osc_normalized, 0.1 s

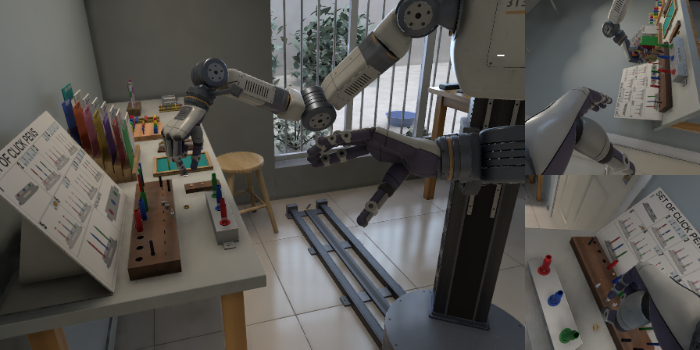R 374 -683 126, 3 1 -100, 96 -29 3, 6, tips 15 32 124, 16 62 125, 7 44 74, -10 40 66, -21 39 60. L 563 -299 208, 48 -71 -52, 51 71 -49, 96, tips 15 12 123, 21 -106 124, 4 -106 125, -13 -107 122, -28 -104 102. Base. Camera 1085 -207 453, -85 -35 -39, -36 93 -4

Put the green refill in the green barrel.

[-0.016, -0.130, -0.002, -0.008, 0.019, -0.051, 0.87, 0.000, 0.000, 0.000, 0.000, 0.000, 0.000, 0.000, 0.000, 0.000, 0.000, 0.000, 0.000, 0.000, 0.000, 0.000, 0.000, 0.000, 0.000, 0.000, 0.000, 0.000, -1.00, 0.000, 0.000, 0.000, 0.000, 0.000, 0.000, 0.000, 0.000, 0.000, 0.000, 0.000, 0.000, 0.000, 0.000, 0.000, 0.000, 0.000, 0.000]
